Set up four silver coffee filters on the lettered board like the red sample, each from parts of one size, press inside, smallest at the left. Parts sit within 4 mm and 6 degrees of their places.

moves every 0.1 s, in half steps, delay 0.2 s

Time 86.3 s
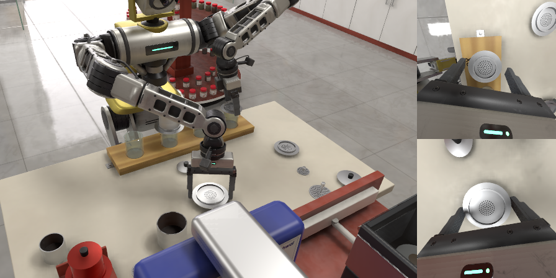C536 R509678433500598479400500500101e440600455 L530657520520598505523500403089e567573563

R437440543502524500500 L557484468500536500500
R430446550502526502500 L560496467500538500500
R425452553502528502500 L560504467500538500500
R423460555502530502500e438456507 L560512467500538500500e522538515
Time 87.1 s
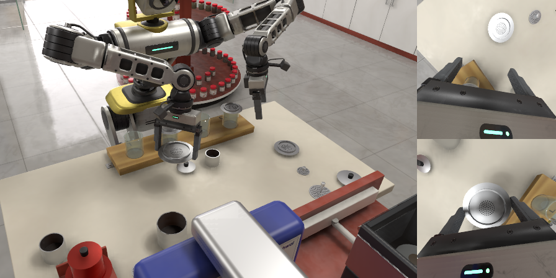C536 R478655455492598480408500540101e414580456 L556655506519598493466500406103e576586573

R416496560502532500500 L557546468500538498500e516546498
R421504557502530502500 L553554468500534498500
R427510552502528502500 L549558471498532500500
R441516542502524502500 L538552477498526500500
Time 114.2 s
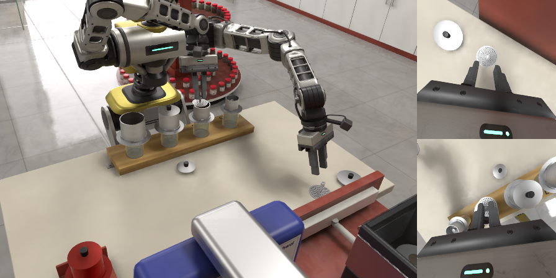C536 R502641502509593464403500474010e444561482 L590667444526593475430500429033e562608528

R502502502
hold
hold
R498506498 L500512502
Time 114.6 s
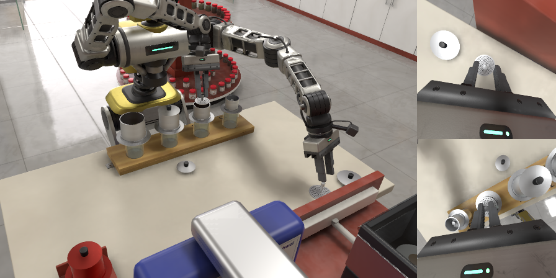C536 R502642505510593464404500474010e446561483 L591668442527593474430500429033e561609527

R498514498 L500524502
R500524498 L502528500
R500530500 L502522500
R500536500 L500520500
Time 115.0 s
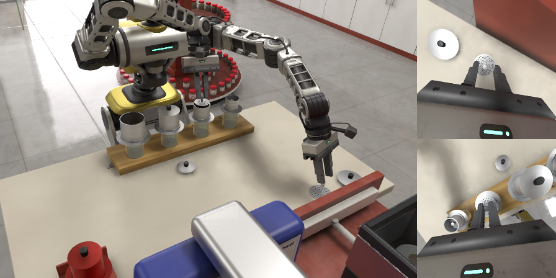C536 R502644504510593464404500473010e447562483 L591671443527593474430500429033e561611527

R500540500 L498518500
R500530500 L500512498
R500514500 L500508500
R501512496e502498502
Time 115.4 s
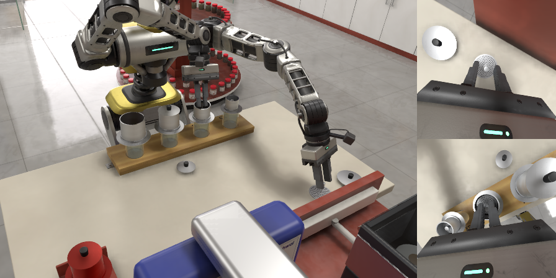C536 R502651505510593464404500473010e450565483 L592675443527593474430500429033e561613526

hold
hold
L500500500500500500467
hold
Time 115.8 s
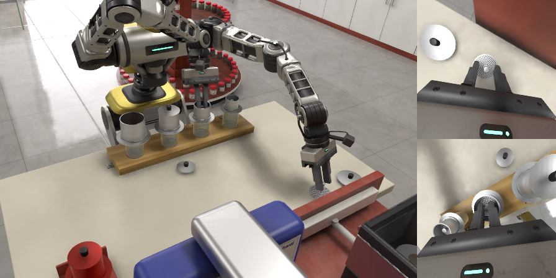C536 R502652504510593464404500473010e451564483 L591676443527593474430500429033e561613527

hold
hold
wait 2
R500502500500498500510
R500502500500498500507
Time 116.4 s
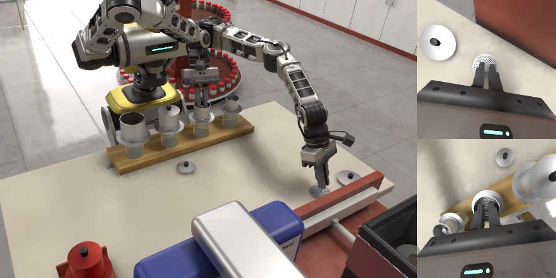C536 R502652504510593464404500474010e451564483 L592676443527593474430500429010e561613526

R500500500
hold
R500490500 L498490500
R500474500 L498472500
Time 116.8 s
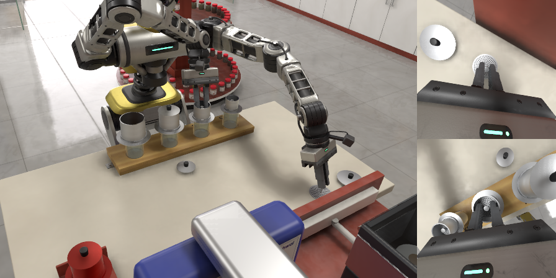C536 R502653504510593464404499473017e451565483 L591676443527593474430500429010e561613527

R500454500 L481458503500504500500
R500436500 L450456511500514500500
R489426490502500500500 L423458517500522500500
R472428471504502501500 L408458520500524500500e520454531
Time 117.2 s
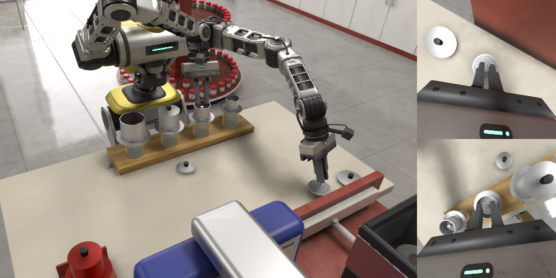C536 R502643504510593464404500473017e446562483 L586668443526593472427500432010e563608530

R454440455508500501500 L400458521502526502500e512456528
R444458443510500503500 L397460523502528502500
R437476436510500503500e410512454 L397460523502528500500
R434488431510500503500e407518458 L398460521502526500500
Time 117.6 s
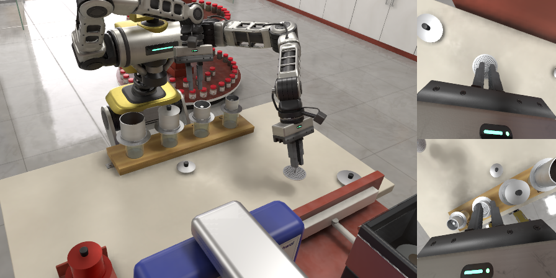C536 R493630495509595469404500473017e429561474 L565659448520593468415500448010e567599536

R432496431510500503500e407528460 L394462520500528502500
R434504431510502503500e410538464 L394464520500528502500
R433508433512500504500e413544471 L395464522502528500500
R433510433511500506500e415546477 L395464522502528500500
